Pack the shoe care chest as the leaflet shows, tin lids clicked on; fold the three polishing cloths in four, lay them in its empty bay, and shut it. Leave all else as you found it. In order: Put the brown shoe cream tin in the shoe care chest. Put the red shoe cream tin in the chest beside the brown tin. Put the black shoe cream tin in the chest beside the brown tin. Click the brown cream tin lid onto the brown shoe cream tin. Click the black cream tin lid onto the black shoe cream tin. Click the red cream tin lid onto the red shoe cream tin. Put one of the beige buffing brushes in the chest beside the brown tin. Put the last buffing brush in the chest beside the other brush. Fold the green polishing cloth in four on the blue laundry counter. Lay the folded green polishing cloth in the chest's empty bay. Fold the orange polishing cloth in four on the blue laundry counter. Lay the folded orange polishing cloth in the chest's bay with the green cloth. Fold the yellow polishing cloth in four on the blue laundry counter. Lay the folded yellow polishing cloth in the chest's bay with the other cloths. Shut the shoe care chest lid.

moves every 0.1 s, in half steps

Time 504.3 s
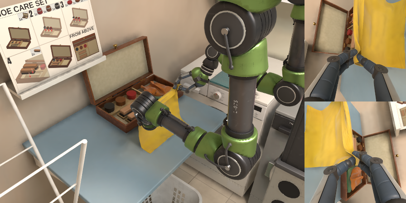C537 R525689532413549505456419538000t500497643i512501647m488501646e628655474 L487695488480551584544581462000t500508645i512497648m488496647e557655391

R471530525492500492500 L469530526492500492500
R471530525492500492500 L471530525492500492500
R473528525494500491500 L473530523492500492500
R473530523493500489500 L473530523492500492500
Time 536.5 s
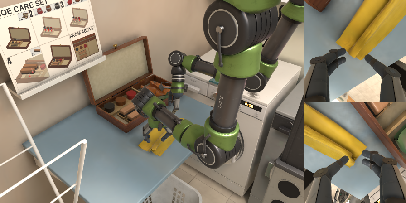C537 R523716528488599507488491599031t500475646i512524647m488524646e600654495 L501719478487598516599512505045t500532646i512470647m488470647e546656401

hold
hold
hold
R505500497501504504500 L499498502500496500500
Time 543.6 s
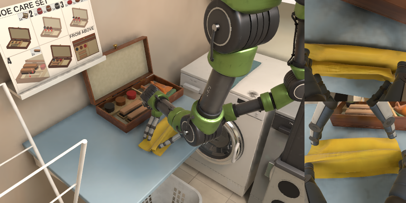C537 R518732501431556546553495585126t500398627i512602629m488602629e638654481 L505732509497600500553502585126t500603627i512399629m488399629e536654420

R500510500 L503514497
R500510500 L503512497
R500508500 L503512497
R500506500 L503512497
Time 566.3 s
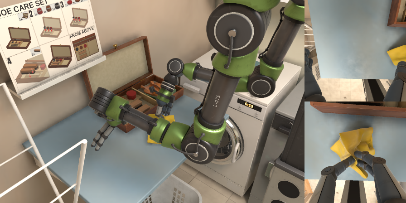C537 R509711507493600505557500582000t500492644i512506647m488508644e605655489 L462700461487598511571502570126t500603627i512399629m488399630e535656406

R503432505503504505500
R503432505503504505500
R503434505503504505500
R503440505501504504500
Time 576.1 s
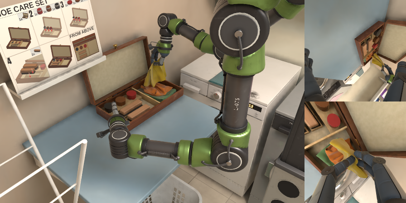C537 R502688589463587532468456584000t500492644i512505647m488508645e578636525 L467700472502571570467434568126t500603627i512399629m488400630e554656398

hold
hold
R499498502 L502498500
R493498506499500502500
R483498516497502505500
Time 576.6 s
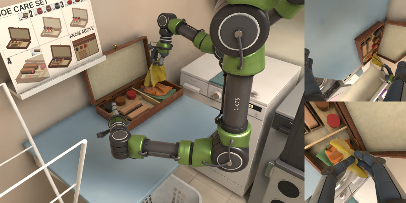C537 R501688590463587532468456584000t500492644i512505647m488508645e577636525 L467700472501571571467434567126t500603627i512399629m488400630e555656398

R475498523494504510500
R470498528494504510500
R468498530494504510500
R470500530496502509500
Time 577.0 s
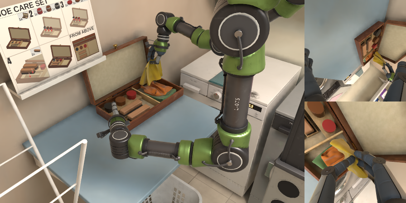C537 R496688594459586530472457586000t500492644i512505647m488508645e574631530 L467700472501571571467434567126t500603627i512399629m488400630e555656398

R472502527496502509500
R476508522
R479510517501502504500
R484514512
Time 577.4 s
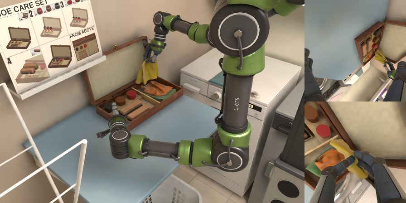C537 R492689598456585528475458587000t500492644i512505647m488508645e571625535 L467700472501571571467434567126t500603627i512399629m488400630e555656398

R488516509
R495518503500500502500
R500520500
R505522495
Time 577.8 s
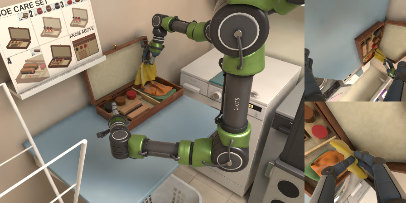C537 R490692600456585529475457587000t500492644i512505647m488508645e569622537 L467700472501571571467434567126t500603627i512399629m488400630e555656398

R508520492
R514516489
R517514484
R522514480
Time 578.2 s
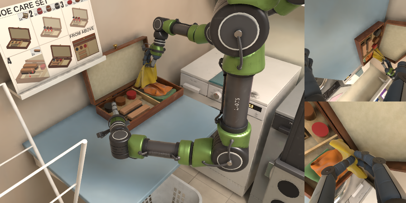C537 R491696598455585529475457587000t500492644i512505647m488508645e570624535 L467700472501571571467434567126t500603627i512399629m488400630e555656398

R524514478
R525514477
R525512477
R524512480
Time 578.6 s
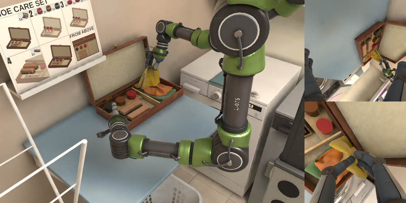C537 R495698595455585529475457587000t500492644i512505647m488508645e574630532 L467700472501571571467434567126t500603627i512399629m488400630e555656398

R524512480
R519510483
R513506487
R508502492
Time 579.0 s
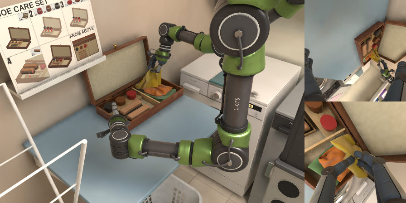C537 R498700593455585529475457587000t500492644i512505647m488508645e577633528 L467700472501571571467434567126t500603627i512399629m488400630e555656398

hold
hold
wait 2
R500494500
R500490502502500501500
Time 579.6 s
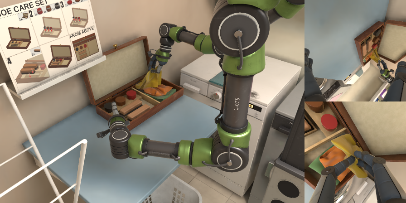C537 R498700592455585529475457587000t500492644i512505647m488508645e577634528 L467700472501571571467434567126t500603627i512399629m488400630e555656398

R499484504505500505500
R497482507506500507500
R495484512506500509500
R490486517504502509500
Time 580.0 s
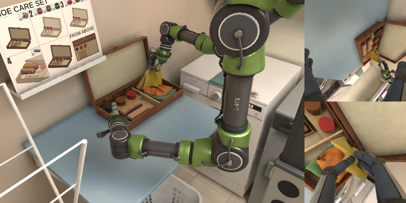C537 R497698594452582532477453585000t500492644i512505647m488508645e578635528 L467700472501571571467434567126t500603627i512399629m488400630e555656398

R483490523504502509500
R480494527504502509500
R478498528504500509500
R477498526504500509500
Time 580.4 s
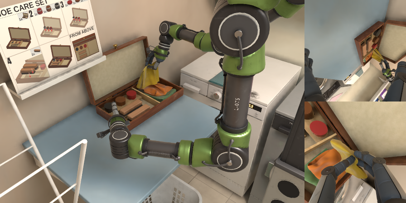C537 R494697599448579534480450585000t500492644i512505647m488508645e577632530 L467700472501571571467434567126t500603627i512399629m488400630e555656398

R482502521504500507500
R486506518502502508500
R492514510
R497520505
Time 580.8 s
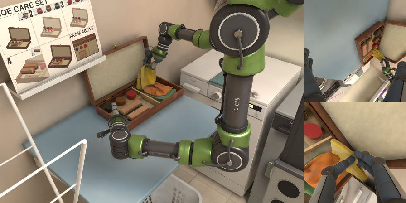C537 R491699602446576535483449584000t500492644i512505647m488508645e575629533 L467700472501571571467434567126t500603627i512399629m488400630e555656398

R500522500
R503524497
R505520495
R508518492
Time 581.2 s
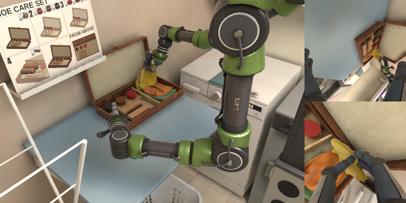C537 R491702602446576535483449584000t500492644i512505647m488508645e574627534 L467700472501571571467434567126t500603627i512399629m488400630e555656398

R513514487501498498500
R519512483
R522510480
R524512478500500498500
